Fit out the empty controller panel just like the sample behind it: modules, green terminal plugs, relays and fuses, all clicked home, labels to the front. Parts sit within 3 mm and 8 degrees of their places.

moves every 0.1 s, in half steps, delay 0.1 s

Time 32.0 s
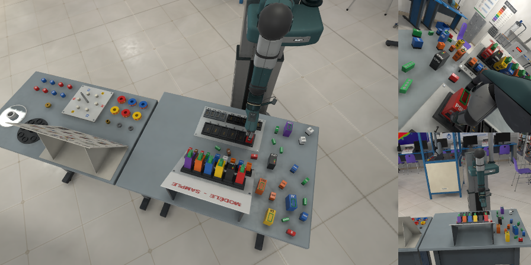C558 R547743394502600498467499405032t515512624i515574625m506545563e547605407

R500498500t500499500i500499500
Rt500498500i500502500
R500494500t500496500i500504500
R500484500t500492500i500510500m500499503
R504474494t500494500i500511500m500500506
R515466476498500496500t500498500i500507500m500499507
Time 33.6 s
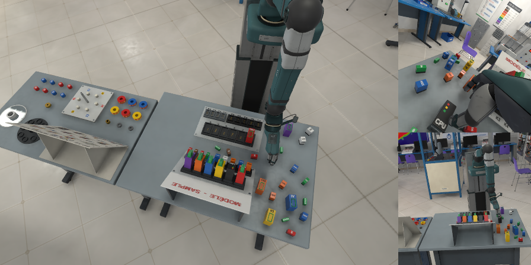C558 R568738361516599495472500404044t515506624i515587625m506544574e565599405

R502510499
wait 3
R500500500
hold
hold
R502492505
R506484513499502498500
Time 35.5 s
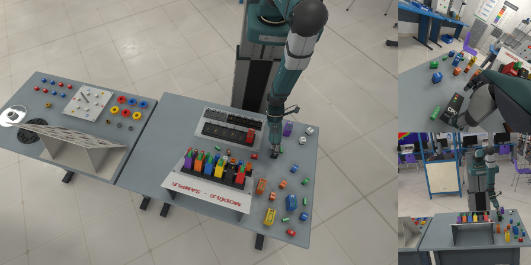C558 R574740374521598493470500405044t515506624i515587625m506544574e569602404

hold
R500500500500500500500
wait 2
R503510501t500505500i500494500
R503522501499502498500
R504528498i500494500
R504526498t500504500i500495500
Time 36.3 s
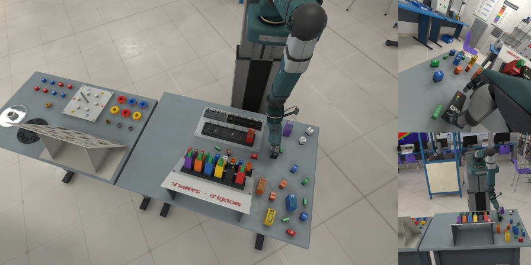C558 R575743374521597493469500405038t515510624i515582625m506544574e569604403

R502518499t500504500i500495500
R500510500i500495500
Rt501501500i500498500
Rt501504500i501495500m500500498
R500502500m500500497
R500504500501498502500t500506500i500494500m500500497
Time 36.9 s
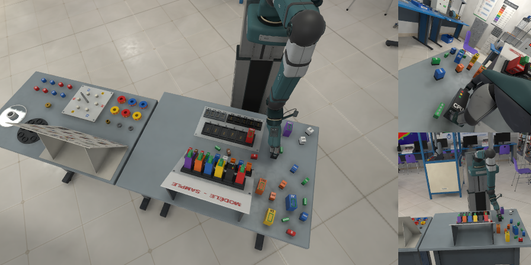C558 R575747374522597493469500405033t515512624i516578625m506544573e569608402

R502504499504486509500m500500497
R504504498506474519500m500500497
R504504500506466524500m500500497
R504504500504464524500
R506504499502464523500
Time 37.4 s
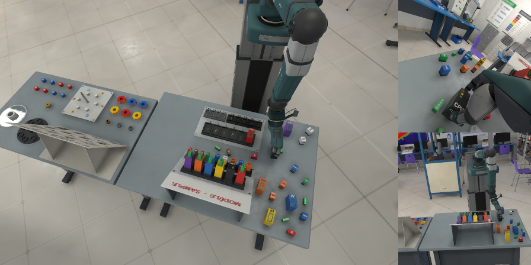C558 R575747374509600499487500401033t516513625i515578626m506544568e570607402

R506504499500464524500
R507506501500464524500
R505506502497466523500t498505499m500501499
R503504503498472519500
R503504503498478514500
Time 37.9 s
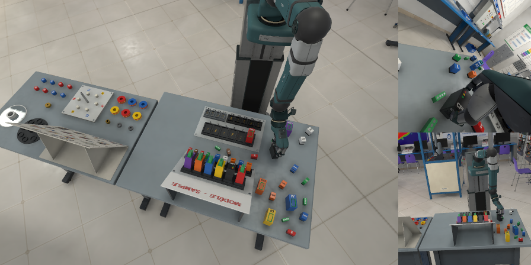C558 R576747374487599497520499402033t515513624i515578626m506544567e573607403

R503504501500488509500
hold
hold
R501486502t500507500i502492499
R496468502t500514499i502486498
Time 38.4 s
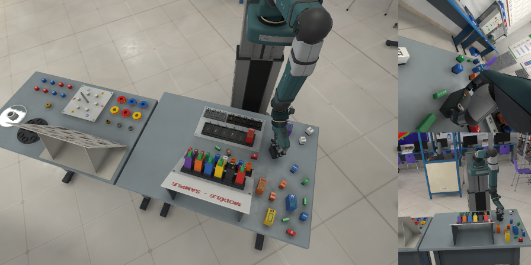C558 R576747374483599496525500403033t514512624i515578626m506545567e573607402

R493446503500502500500t501522497i503479495m500500499
R485428507500504500500m500500498
R470408516501510497500t502523496i502478495m500500497
R451400527500518496500
R423418544499530494500
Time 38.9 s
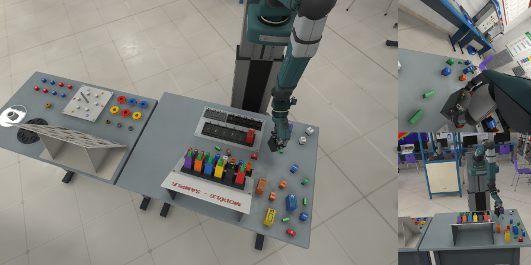C558 R571729377484599497520500402032t514513624i516576625m506545564e571591408

R398446560501538493500
R382478569501546493500
R381506572501548493500
R400542561501542493500
R424566545500532496500
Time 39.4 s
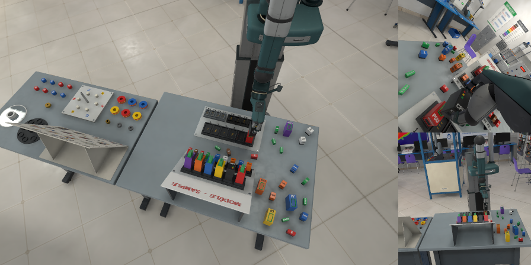C558 R544723394492600502480500402032t514513624i516576625m506545564e548582416

R453574528499520498500
R476568515500510500500
R490552507
R495534502
R496520502t503523496m500500499
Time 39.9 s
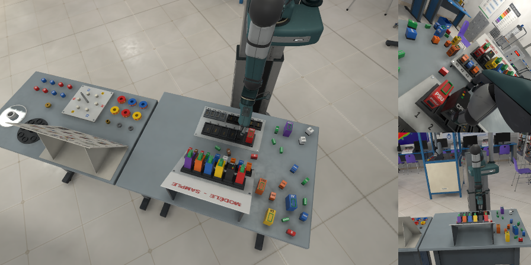C558 R538737397493600502471500404032t514513624i516576625m506545564e540597411

R498510501
hold
hold
R500500500
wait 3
R502500499499502498500
